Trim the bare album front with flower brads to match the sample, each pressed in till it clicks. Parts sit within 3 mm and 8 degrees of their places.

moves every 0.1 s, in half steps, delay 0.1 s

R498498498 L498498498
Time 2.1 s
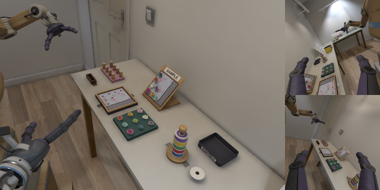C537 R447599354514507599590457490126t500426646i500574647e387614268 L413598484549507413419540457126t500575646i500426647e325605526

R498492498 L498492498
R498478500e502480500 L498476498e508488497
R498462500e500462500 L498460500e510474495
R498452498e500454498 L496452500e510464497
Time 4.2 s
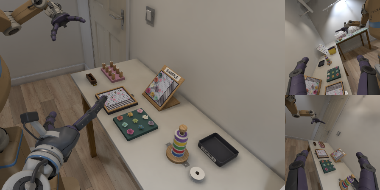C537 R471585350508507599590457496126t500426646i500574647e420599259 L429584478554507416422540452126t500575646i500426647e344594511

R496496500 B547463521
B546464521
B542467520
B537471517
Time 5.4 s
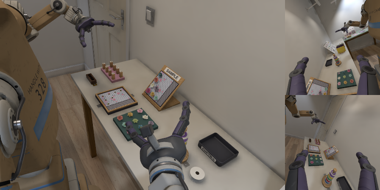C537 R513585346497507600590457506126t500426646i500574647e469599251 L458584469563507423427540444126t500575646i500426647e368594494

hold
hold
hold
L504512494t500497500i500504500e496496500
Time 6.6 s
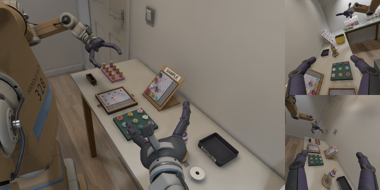C537 R514585346497507600590457506126t500426646i500574647e469600251 L472611459567527431426527438089t500556646i500450647e373600492

L532564474512482533500t500492500i500511500
L532562474512482533500t500492500i500512500
L534562473513480535500t500492500i500512500
L534564473512480533500t500492500i500512500
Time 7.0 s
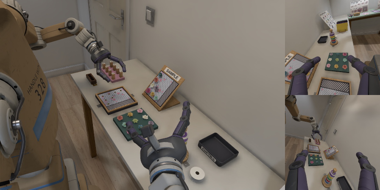C537 R514585346497507600590457506126t500426646i500574647e469600251 L480627454566549443429515431067t500547646i500463647e383603491

L536570471512482533500t500492500i500506500
L538576471512484533500t500489500i500506500
L542584469510484529500t500488500i500504500
L538590471508488521500t500488500
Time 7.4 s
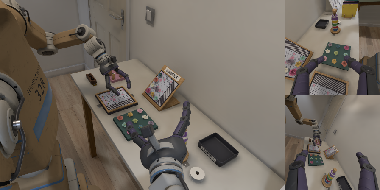C537 R514585346497507600590457506126t500426646i500574647e469600251 L489644448558568456436504423047t500535647i500472647e399609486

L528588478505494512500t500493498i500513497
L515574487t500496500i500501500
L504554494502498502500t500499500
L498532500502498500500i500495501
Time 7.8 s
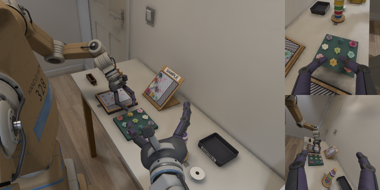C537 R514585346497507600590457506126t500426646i500574647e469600251 L494662444553574460439501421031t500526646i500479646e403614479

L498516500
hold
hold
hold
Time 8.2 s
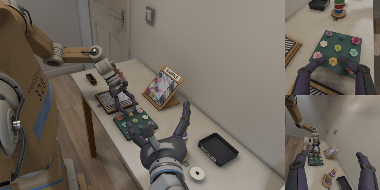C537 R514585346497507600590457506126t500426646i500574647e469600251 L494666444554574460440501420034t500526646i500475647e403615478

L498498502
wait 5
L496494500
hold
hold
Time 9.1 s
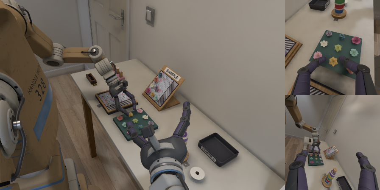C537 R514585346497507600590457506126t500426646i500574647e469600251 L494665444554574461440501420034t500526646i500475647e402615478

hold
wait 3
L496516500
L494534500
L496532500
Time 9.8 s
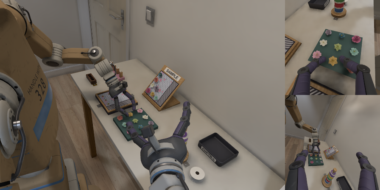C537 R514585346497507600590457506126t500426646i500574647e469600251 L494669444554574460440501420034t500526646i500475647e402616477

L496520500
L496510500
hold
hold
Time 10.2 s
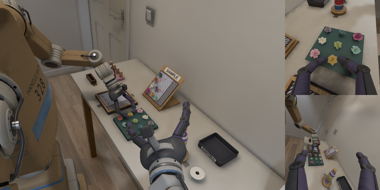C537 R514585346497507600590457506126t500426646i500574647e469600251 L494671444554574460440501420034t500525646i500475647e402616477

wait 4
L496502502
L494496502
Lt500500501
L496496500
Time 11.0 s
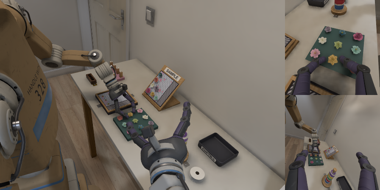C537 R514585346497507600590457506126t500426646i500574647e469600251 L494671444554574460440501420034t500526646i500475647e402616477

hold
hold
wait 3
Lt500494499i500505500
hold
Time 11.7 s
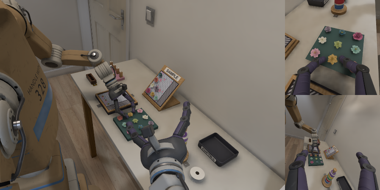C537 R514585346497507600590457506126t500426646i500574647e469600251 L493670444554574460440501420033t500525647i500475647e401616477

Li500505500
Li500502500
Lt500497499i500504499
hold
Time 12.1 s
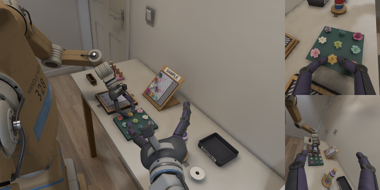C537 R514585346497507600590457506126t500426646i500574647e469600251 L494670444554574460440501420024t500520646i500479647e401616477

hold
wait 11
L498494500
L498492500
L498490502
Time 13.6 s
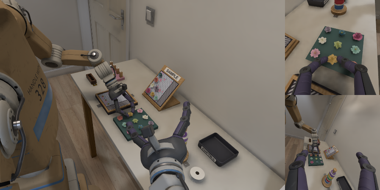C537 R514585346497507600590457506126t500426646i500574647e469600251 L494670444554574460440501420023t500519646i500480646e401616477

L498488502
L498488500
L498488500
L498490500
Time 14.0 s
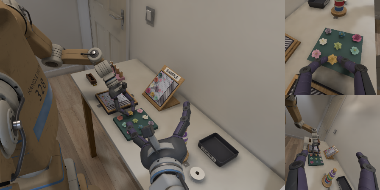C537 R514585346497507600590457506126t500426646i500574647e469600251 L494668444554574461440501420023t500519646i500480646e402615477

hold
hold
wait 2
L494478502
L489458509
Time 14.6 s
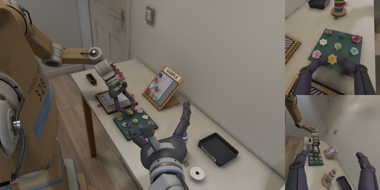C537 R514585346497507600590457506126t500426646i500574647e469600251 L493667444554574460440501420023t500519646i500480646e402615478

L468460526
L443470548
L426484562
L421494568
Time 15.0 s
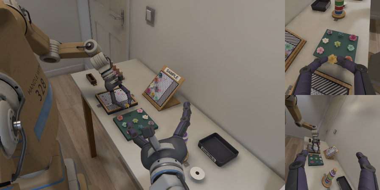C537 R514585346497507600590457506126t500426646i500574647e469600251 L485659452554574461440502420023t500519646i500480646e391610485

L419498570
L419500570
L427506564
L434514555
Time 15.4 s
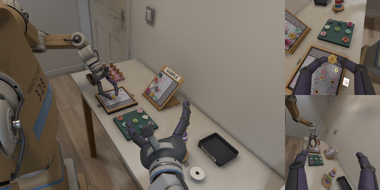C537 R514585346497507600590457506126t500426646i500574647e469600251 L468660467554574461440502420023t500519646i500480646e375602491

L456526535
L481532513
L494526502
L500514500
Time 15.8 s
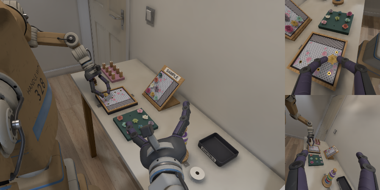C537 R514585346497507600590457506126t500426646i500574647e469600251 L460666473554574460440501420023t500519646i500480646e371601490

hold
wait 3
L498498498
hold
hold
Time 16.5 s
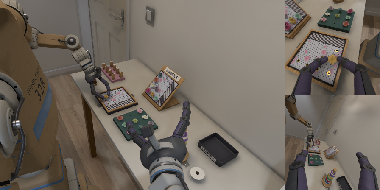C537 R514585346497507600590457506126t500426646i500574647e469600251 L460667473554574460440501420023t500519646i500480646e371601490

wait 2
L498500498
L498502496
L498504496
L498504498
L498504500
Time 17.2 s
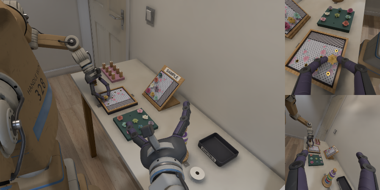C537 R514585346497507600590457506126t500426646i500574647e469600251 L460668473554574460440501420023t500519646i500480646e371602490

L498504500
L498502500
hold
hold
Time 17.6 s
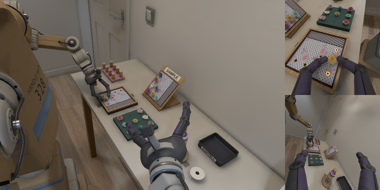C537 R514585346497507600590457506126t500426646i500574647e469600251 L460669473554574460440501420023t500519646i500480646e371602489

L498498498
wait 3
Lt500499500i500502500
Lt500501500i500501500
Lt500502500i500498500
Lt500503500i500497500
Lt500502500
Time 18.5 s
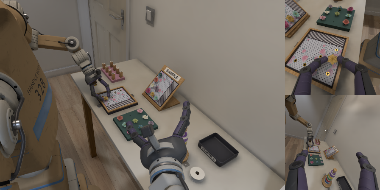C537 R514585346497507600590457506126t500426646i500574647e469600251 L460669473554574460440501420026t500521646i500479647e371602489

hold
L498494500t500501500
L498490500
L498488498t500501500
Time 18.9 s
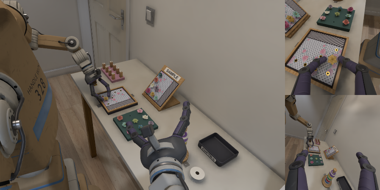C537 R514585346497507600590457506126t500426646i500574647e469600251 L460668473554574460440501420029t500523646i500477647e371602490

L498488498
L498488500
hold
hold
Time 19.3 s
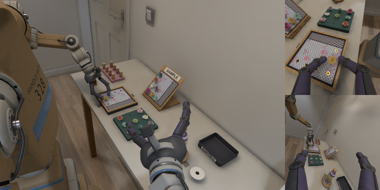C537 R514585346497507600590457506126t500426646i500574647e469600251 L460667473554574460440501420030t500524646i500477647e371601490

hold
L500496498t500496500i500505500
L498494498
L498492500t500496500i500505500
L498492500t500496500i500505500
Lt500496500i500505500
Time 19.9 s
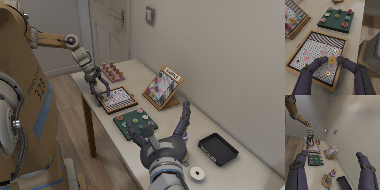C537 R514585346497507600590457506126t500426646i500574647e469600251 L460666473554574460440501420021t500519646i500482647e371601490

L498496500t500496500i500505500
Lt500496500i500506500
Lt500496500i500506500
Lt500496500i500506500
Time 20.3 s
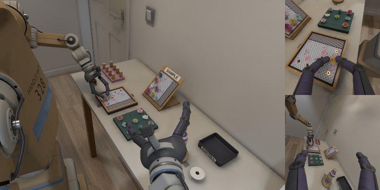C537 R514585346497507600590457506126t500426646i500574647e469600251 L460666473554574460440501420010t500514646i500487647e371600490

L498500498t500496500i500506499
L498502498t500496500i500506499
L498504500t500496500i500504500
L498506500t500496500
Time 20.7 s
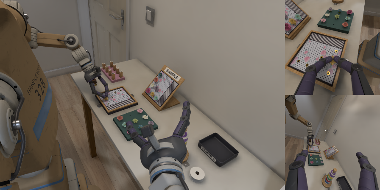C537 R514585346497507600590457506126t500426646i500574647e469600251 L460666473554574460440501420000t500510646i500494646e371601490

L498510500t500495500
L494514500t500492497i500511495
L492520503t500482490i500526485
L492520503t500472482i500538472
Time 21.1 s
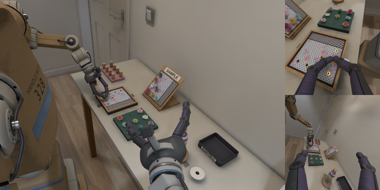C537 R514585346497507600590457506126t500426646i500574647e469600251 L460667473555573460440502420000t500509647i500495646e371601490

Lt500472482i500537472
Li500536473
hold
Lt500473484i500535474
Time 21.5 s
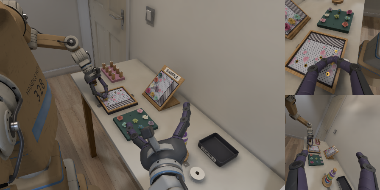C537 R514585346497507600590457506126t500426646i500574647e470600251 L460667472555573459439501420000t500508645i500498645e371601490

L496508504t500481489i500525483
L498500502t500499497i500502496
L498496500t500511500i500485501
L498496500t500512501i500483502
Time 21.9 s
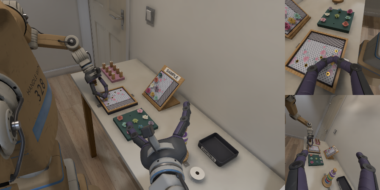C537 R514585347497507600590457506126t500426646i500574647e470600251 L460667473554574460440501420000t500510644i500495644e371601490

hold
L496500498
L498506498
L498508498
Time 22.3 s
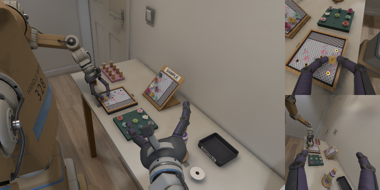C537 R514585346497507600590457506126t500426646i500574647e469600251 L460668473554574460440501420022t500520646i500481647e371602490

L498504500
hold
L500498498
hold
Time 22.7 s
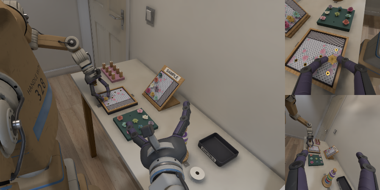C537 R514585346497507600590457506126t500426646i500574647e469600251 L460669473554574460440501420023t500520646i500481647e371602490

Lt500495500i500505500
hold
Lt500495500i500506500
Lt500498499i500504499
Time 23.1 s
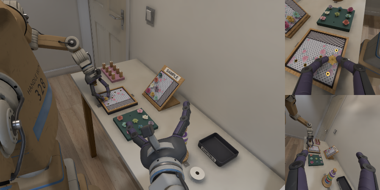C537 R514585346497507600590457506126t500426646i500574647e469600251 L460669473554574460440501420018t500518646i500483647e371602490

Lt500497498i500505497
hold
Li500504498
L498496500500508500500
L498496500500516500500
L500496502500518500500
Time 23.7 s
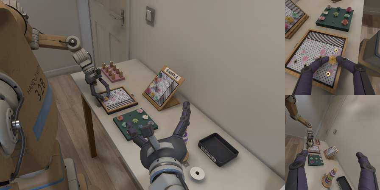C537 R514585346497507600590457506126t500426646i500574647e469600251 L460669473552574457435501424016t500517646i500484646e373601491

L500494502500516500500
L498494500500510500500
hold
hold
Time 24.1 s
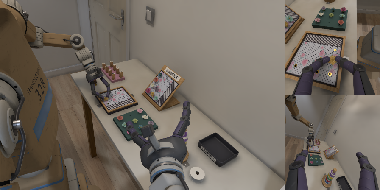C537 R514585346497507600590457506126t500426646i500574647e469600251 L460668473548574453429501429013t500515645i500486646e376601492

Li500502500
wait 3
L500478496
L505460488t500502501i500498500
L519464464500498500500t500507501i500492501
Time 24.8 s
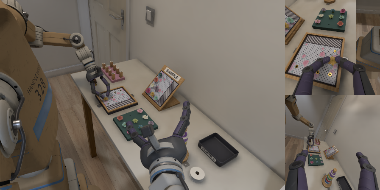C537 R514585346497507600590457506126t500426646i500574647e469600251 L461664472548574454430501429011t500515645i500487646e376599493

L535476435500496500500t500510501i500489501
L548486416500492502500i500490501
L553492408502486502500t500505500i500494500
L555496406502484502500
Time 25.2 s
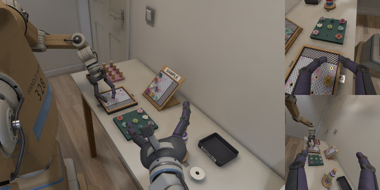C537 R514585346497507600590457506126t500426646i500574647e469600251 L471661455550575457434501425032t500525646i500476647e382607488

L553496404502484502500
L553496404502486502500
L551498408500486500500
L544508421
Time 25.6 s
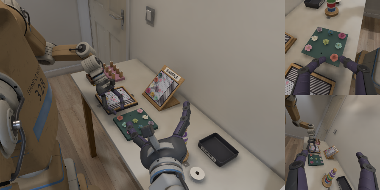C537 R514585346497507600590457506126t500426646i500574647e469600251 L483661435553577464443501418034t500525646i500475647e395617477

L535520435500496500500
L517532465
L503538490
L496528500
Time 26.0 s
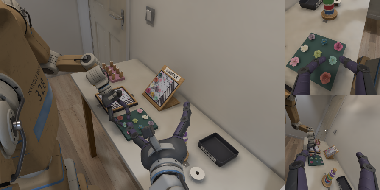C537 R514585346497507600590457506126t500426646i500574647e469600251 L488668426553577465444500417034t500525646i500475647e399621469

L496514502
L498506502
hold
hold
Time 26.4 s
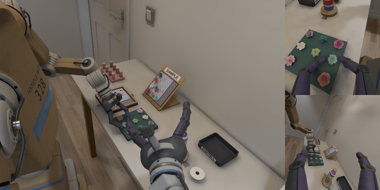C537 R514585346497507600590457506126t500426646i500574647e469600251 L488670426554577464444501417034t500525646i500475647e398622468

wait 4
Lt500495500i500505500
hold
Li500505500
Lt500499500i500502500
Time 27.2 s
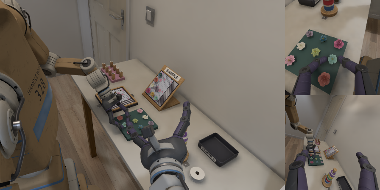C537 R514585346497507600590457506126t500426646i500574647e469600251 L488670426554577465444501417025t500521646i500479647e398622468

Lt500497499i500504499
Lt500498499i500503499
Li500504499
Lt500498500
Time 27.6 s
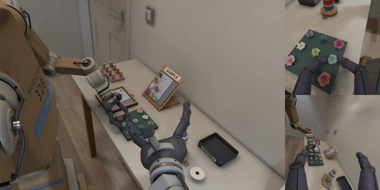C537 R514585346497507600590457506126t500426646i500574647e469600251 L488670426554577465444501417023t500520645i500481646e398622468

hold
hold
hold
Lt500497499
hold
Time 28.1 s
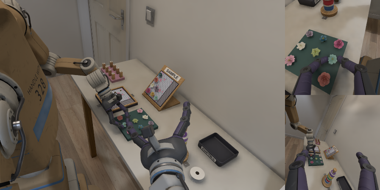C537 R514585346497507600590457506126t500426646i500574647e469600251 L488670426554577465444501417022t500520646i500481646e398622468

hold
hold
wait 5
L498494500
L498490500
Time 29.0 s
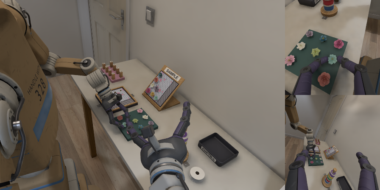C537 R514585346497507600590457506126t500426646i500574647e469600251 L488670426554577465444501417022t500519646i500481646e398622468

L498490502
L498488502
L498488500
L496488500
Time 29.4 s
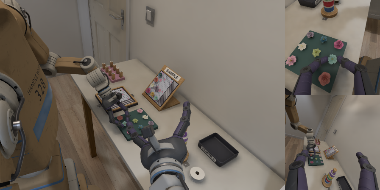C537 R514585346497507600590457506126t500426646i500574647e469600251 L488668426554577465444501417022t500519646i500481646e398622469

hold
L498494502
hold
hold
